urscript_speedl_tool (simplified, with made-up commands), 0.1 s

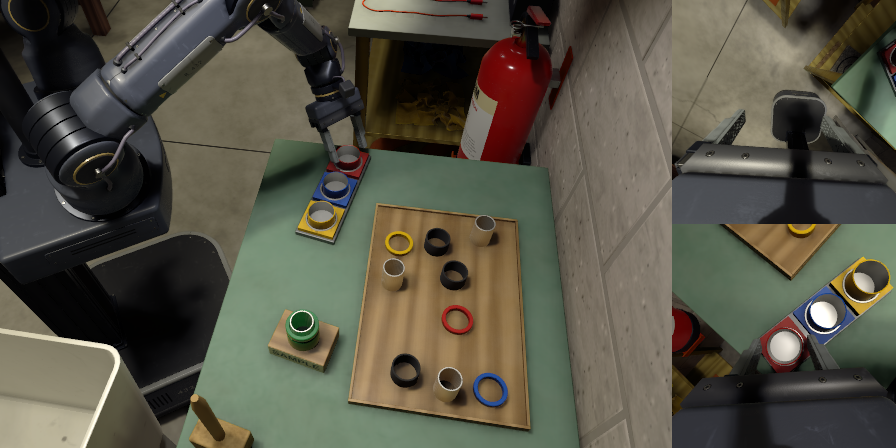R 22 814 806, 29 87 -40, -80 0 -59, 65. L -227 627 1045, 0 100 0, 43 0 -90, 110. Base. Camera 870, 0 80 60, 100 1 0

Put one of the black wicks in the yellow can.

right: speedl(in_tool([0.193, -0.003, -0.016, 0.00, 0.00, 0.00]), a=5)
right: rq_move(196)
left: speedl(in_tool([0.000, 0.000, 0.000, 0.00, 0.00, 0.00]), a=5)
left: rq_move(0)
set_base([0.000, 0.000, 0.00])
